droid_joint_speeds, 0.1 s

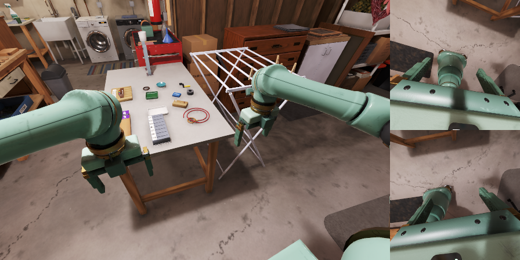R joints 65 70 -59 109 121 -117 75, 423 -380 238, 0 0 -100, 0 -100 0, 110. L joints 91 20 -86 105 125 -115 123, 410 35 264, 0 0 -100, 0 -100 0, 110. Torso joints 376. Base. Camera 128 -34 640, 68 -30 -67, -40 -92 0

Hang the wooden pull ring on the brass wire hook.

[-0.01, 0.02, 0.01, 0.02, 0.00, 0.01, -0.01, 0.00, 0.01, -0.01, -0.01, 0.01, 0.01, 0.00, 0.02, 0.00, 0.000, 0.034, 0.009, -0.06]
